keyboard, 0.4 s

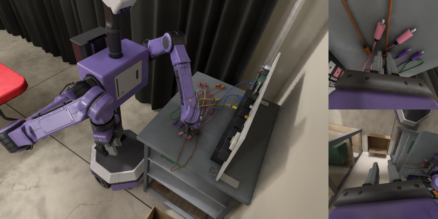R -121 601 385, 15 99 -3, 20 0 98, 27. L 220 849 701, 21 90 37, -88 0 48, 13. Base. Camera 1674, 6 72 69, 100 -8 0

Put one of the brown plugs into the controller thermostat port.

L> d23 r51 w9 k6 e25 j6 x12
